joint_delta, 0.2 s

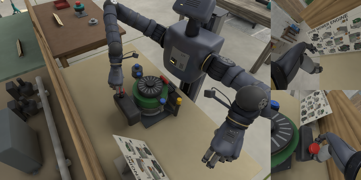R joints 131 39 -124 115 104 -36 17, 495 -72 962, 4 0 -100, 61 79 2, 39, tips 14 21 124, 24 74 125, 6 75 125, -10 43 56, -22 41 51. L joints 109 82 -72 110 79 -96 41, 460 440 1072, 0 0 -100, -96 -29 0, 63, tips 15 -8 124, 24 -85 125, 6 -85 125, -10 -40 66, -21 -39 60. Torso joints 569. Base. Camera 764 449 1639, -37 -53 -76, -78 62 -4

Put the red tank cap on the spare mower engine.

R496500488510468518521485t502515497i499491499m500493498r499500500l501499501 L500500500499500500500500t500500500i500500500m500499500r500500500l500500500 B500500500
